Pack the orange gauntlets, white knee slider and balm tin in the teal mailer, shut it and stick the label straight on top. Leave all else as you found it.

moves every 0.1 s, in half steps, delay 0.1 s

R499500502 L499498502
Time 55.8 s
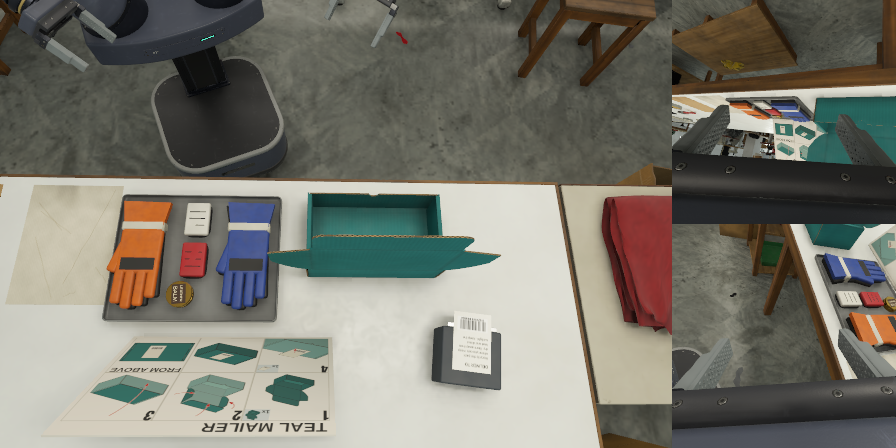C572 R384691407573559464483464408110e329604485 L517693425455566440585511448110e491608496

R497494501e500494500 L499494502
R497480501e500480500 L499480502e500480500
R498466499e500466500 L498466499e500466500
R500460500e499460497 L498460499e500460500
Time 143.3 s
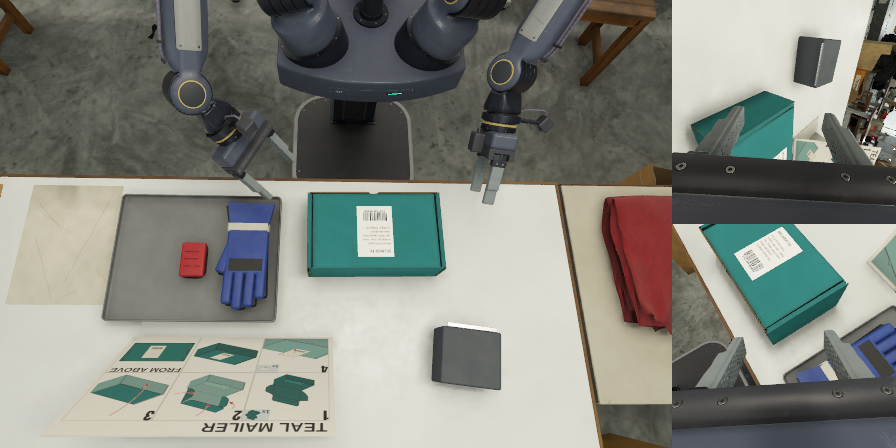C572 R479692336558574466450500413080e453597413 L581696328489562422492421439080e615598413

hold
hold
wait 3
R502498500
hold
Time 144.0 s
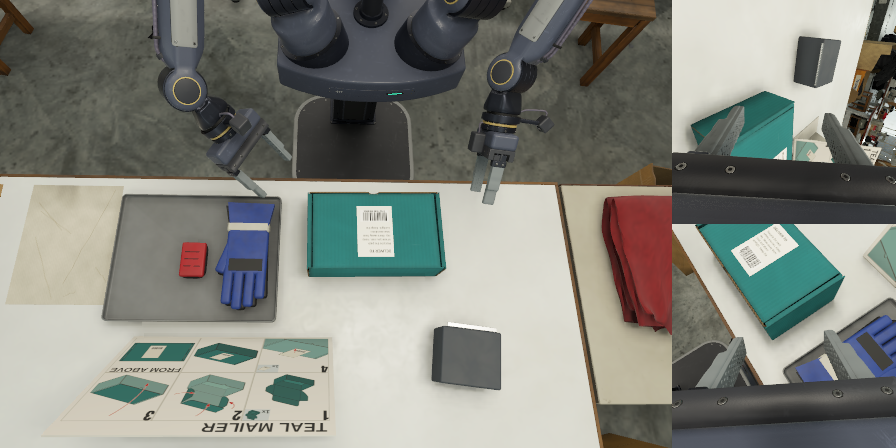C572 R479692337558574466450500414080e453596414 L581696328489562422492421439080e615598413

R502498502
hold
hold
hold
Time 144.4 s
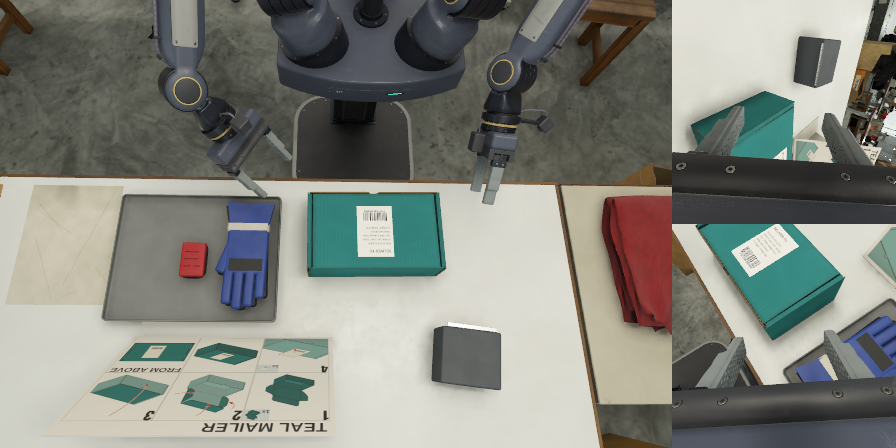C572 R479692336558574466450500414080e453596414 L581696328489562422492421439080e615598413

hold
hold
hold
hold
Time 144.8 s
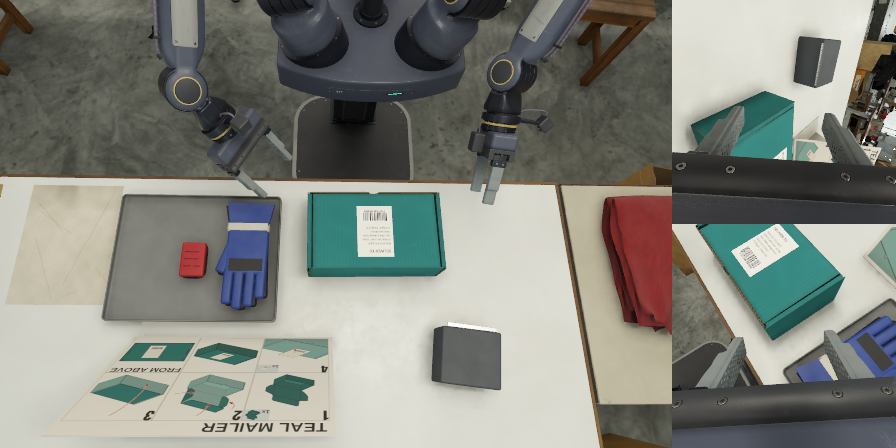C572 R479692336558574466450500414080e453596415 L581696328489562422492421439080e615598413

done
